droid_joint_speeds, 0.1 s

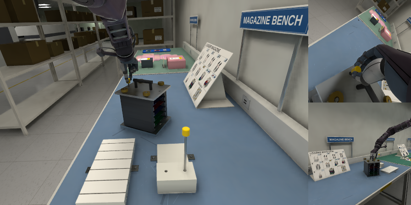R joints 65 32 -100 77 64 -25 12, 546 -58 199, 2 3 -100, 70 71 3, 10, tips 15 32 103, 19 55 105, 3 53 103, -8 34 55, -18 33 50. Torso joints 930. Base. Camera 149 -640 415, 61 66 -43, 71 -70 -6

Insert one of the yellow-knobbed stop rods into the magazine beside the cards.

[0.00, -0.01, 0.00, -0.01, 0.00, 0.00, 0.00, 1.00, 0.000, 0.000, 0.000, 0.000, 0.000, 0.000, 0.000, 0.000, 0.000, 0.000, 0.000, 0.000, 0.000, 0.000, 0.000, 0.000, 0.000, 0.000, 0.00]
